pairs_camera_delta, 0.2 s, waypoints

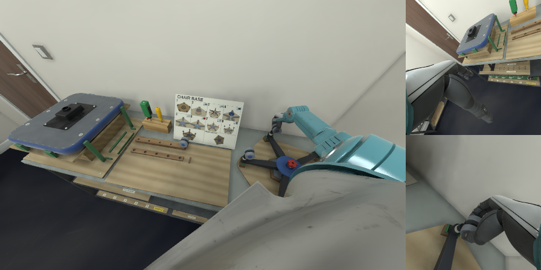R 445 -44 833, 4 68 73, 19 -72 67, 39, tips 16 20 124, 21 74 125, 5 74 125. L -538 275 252, 0 67 74, 56 62 -55, 96, tips 15 12 123, 21 -106 124, 4 -106 125. Base. Head -34 48. Camera 720, 0 -67 -74

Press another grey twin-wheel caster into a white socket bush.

R: position x=+1 y=+9 z=+8 rotation rx=+0.3 ry=+0.1 rz=-0.1 grip=-15 thumb thumb_x=+5 thumb_y=+53 thumb_z=-27 index index_x=-1 index_y=-36 index_z=-14 middle middle_x=+0 middle_y=-20 middle_z=-8 | L: position x=+0 y=+0 z=+0 | base forward=+0 left=-1 turn_left=+0.0 | head pan=+0.1 tilt=+0.0
